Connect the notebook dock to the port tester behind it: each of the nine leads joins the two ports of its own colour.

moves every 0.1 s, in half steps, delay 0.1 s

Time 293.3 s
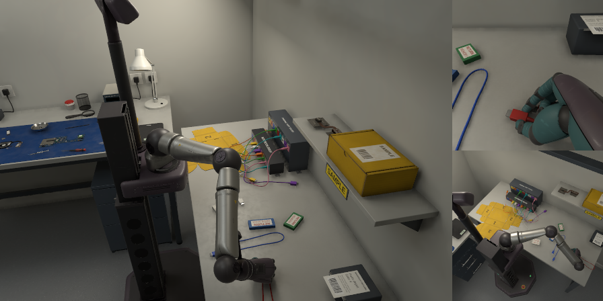C532 R524741441502579562600500496004t516533625i516559625m506543571r490540563l479539557e496661485

R498486501m500500497r500500497l500500498
R498478501t500512496i502488496m500500497r500500497l500500498
R498472501t500508498i501492498m500500497l500500498
R498474501m500500497r500501498l500501498
R498480501t501508498m500501498
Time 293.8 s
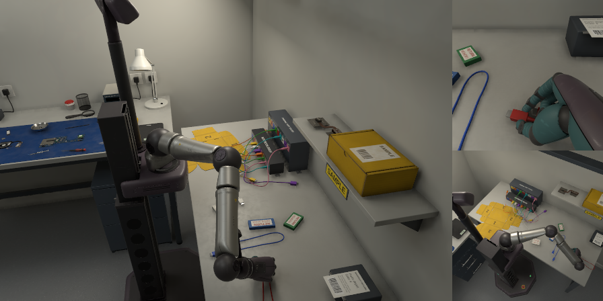C532 R524739441502579562600500496004t515533624i515560626m507544567r490540559l479540554e496660485

hold
R497492502r499501499
hold
hold
R498498501
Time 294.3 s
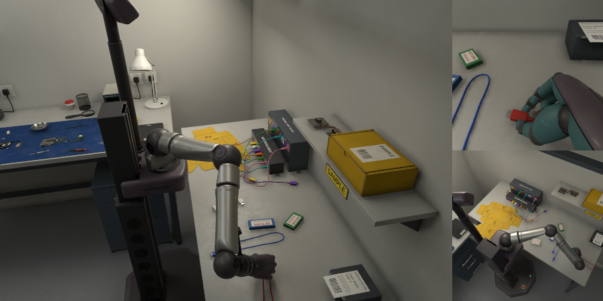C532 R524736441502579562600500496005t516533624i515560626m507545565r490542557l479541553e496658486

hold
R498492501
R498480504
R498456504497500499500t501508498r500501500
R499428506i501492498
R497400507496500501500t501507498m500500501r500500501
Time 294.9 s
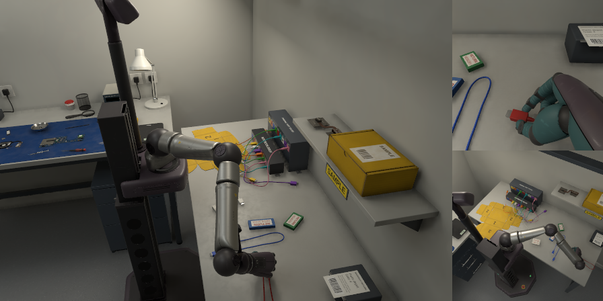C532 R524733441502579561600500496005t516533625i515560626m507545565r490542557l478541552e496656486

R497374509493502500500e505426535
R498358511e494406541
R498350511493502500500e483396539
R497346514493502500500t501509498i502491497e473392538
R494346516t500507498i501493497e461388539
